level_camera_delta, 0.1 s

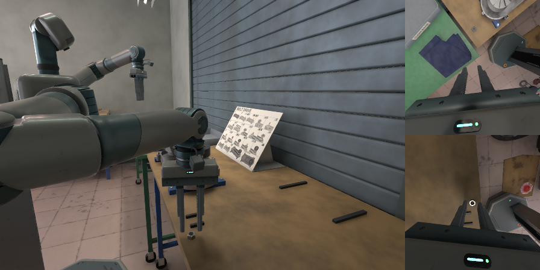R -31 332 461, 0 100 0, -100 0 -9, 32. L -371 47 1249, 0 100 0, -17 0 -99, 31. Base. Camera 1188, 0 21 98, 100 1 0

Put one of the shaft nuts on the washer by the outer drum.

R500518500500501500500 L500500500 B500500500
